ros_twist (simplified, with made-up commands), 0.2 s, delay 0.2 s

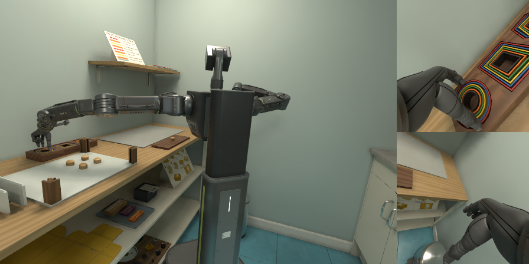R 406 -286 226, 0 0 -100, 100 0 0, 81, tips 13 -10 103, 18 89 104, 3 90 105, -11 90 102, -24 88 86. L 321 809 57, 1 1 -100, -81 -59 -1, 76, tips 12 7 104, 19 -75 105, 5 -86 105, -8 -34 53, -18 -33 48. Base. Camera -918 526 406, 89 -40 -22, -40 -91 6

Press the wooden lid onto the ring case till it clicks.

right_twist: {linear: {x: 0.000, y: 0.000, z: 0.000}, angular: {x: 0.00, y: 0.00, z: 0.00}}
right_gripper: {position: 0.081}
right_thumb: {thumb_x: 0.000, thumb_y: 0.000, thumb_z: 0.000}
right_index: {index_x: 0.000, index_y: 0.000, index_z: 0.000}
right_middle: {middle_x: 0.000, middle_y: 0.000, middle_z: 0.000}
right_ring: {ring_x: 0.000, ring_y: 0.000, ring_z: 0.000}
right_little: {little_x: 0.000, little_y: 0.000, little_z: 0.000}
left_twist: {linear: {x: 0.043, y: -0.221, z: 0.114}, angular: {x: 0.00, y: 0.01, z: -0.22}}
left_gripper: {position: 0.058}
left_thumb: {thumb_x: -0.002, thumb_y: 0.005, thumb_z: 0.005}
left_index: {index_x: 0.002, index_y: 0.012, index_z: 0.001}
left_middle: {middle_x: -0.001, middle_y: -0.006, middle_z: -0.002}
left_ring: {ring_x: 0.000, ring_y: 0.000, ring_z: 0.000}
left_little: {little_x: 0.000, little_y: 0.000, little_z: 0.000}
cmd_vel: {linear: {x: 0.000, y: 0.000}, angular: {z: 0.00}}
